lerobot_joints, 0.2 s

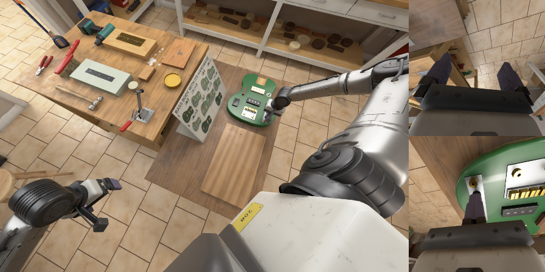R joints 9 91 -63 99 78 -37 80, 250 -590 85, 0 0 -100, 91 42 0, 0. L joints 62 56 -67 128 77 -99 68, 400 240 315, 0 0 -100, 0 100 0, 94. Torso joints 416. Base. Camera 201 -36 808, 26 -23 -94, -66 -75 0
{"right_j1.pos": 9.0, "right_j2.pos": 90.5, "right_j3.pos": -63.0, "right_j4.pos": 99.3, "right_j5.pos": 78.3, "right_j6.pos": -37.0, "right_j7.pos": 79.7, "right_grip.pos": 0, "left_j1.pos": 62.0, "left_j2.pos": 55.9, "left_j3.pos": -67.0, "left_j4.pos": 128.3, "left_j5.pos": 77.4, "left_j6.pos": -98.8, "left_j7.pos": 68.3, "left_grip.pos": 100, "t1.pos": 415.8, "forward.pos": 0.0, "left.pos": 0.0, "turn_left.pos": 0.0}

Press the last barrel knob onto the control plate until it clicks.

{"right_j1.pos": 9.6, "right_j2.pos": 94.9, "right_j3.pos": -62.2, "right_j4.pos": 102.6, "right_j5.pos": 81.4, "right_j6.pos": -37.9, "right_j7.pos": 78.6, "right_grip.pos": 0, "left_j1.pos": 61.9, "left_j2.pos": 55.8, "left_j3.pos": -67.0, "left_j4.pos": 128.3, "left_j5.pos": 77.4, "left_j6.pos": -98.8, "left_j7.pos": 68.3, "left_grip.pos": 100, "t1.pos": 416.0, "forward.pos": -0.1, "left.pos": -0.1, "turn_left.pos": 0.0}
